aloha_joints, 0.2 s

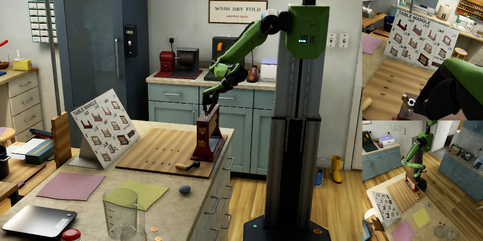R joints -14 45 127 -115 122, 335 -439 250, 25 -15 -96, -28 -96 7, 0, tips 18 41 124, 18 54 126, 6 45 63, -10 43 55. Torso joints 943. Base. Camera 2241 -249 889, -93 -15 -34, -16 99 -1
[-0.249, 0.786, 2.212, -2.006, 2.126, 0.00, 0.018, 0.041, 0.124, 0.018, 0.054, 0.126, 0.006, 0.045, 0.063, -0.010, 0.043, 0.055, 0.943, 0.000, 0.000, 0.000]

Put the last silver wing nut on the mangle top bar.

[-0.251, 0.788, 2.211, -2.001, 2.119, 0.00, 0.022, 0.057, 0.118, 0.019, 0.038, 0.119, 0.006, 0.045, 0.063, -0.010, 0.043, 0.055, 0.943, 0.000, 0.000, 0.000]
